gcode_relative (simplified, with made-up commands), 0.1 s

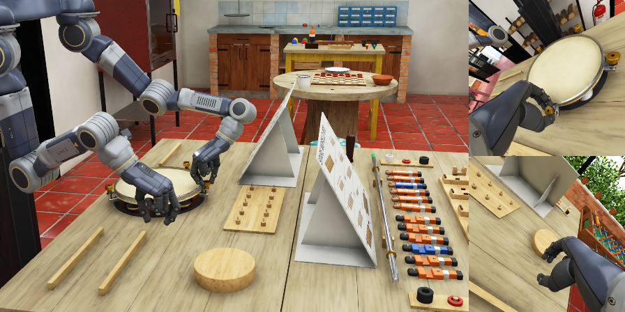R 471 -261 132, 0 0 -100, 99 10 0, 31, tips 15 24 125, 23 70 125, 6 70 125, -10 40 66, -21 39 60. L 487 128 69, 1 0 -100, 88 48 1, 13, tips 15 -33 124, 24 -60 125, 6 -61 125, -11 -43 56, -22 -42 51. Base. Camera 858 -1280 654, -19 93 -33, 98 19 -1

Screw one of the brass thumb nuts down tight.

T2 G91 G1 X0.0 Y0.0 Z0.0 A-0.2 B0.1 C-12.0 S0.0
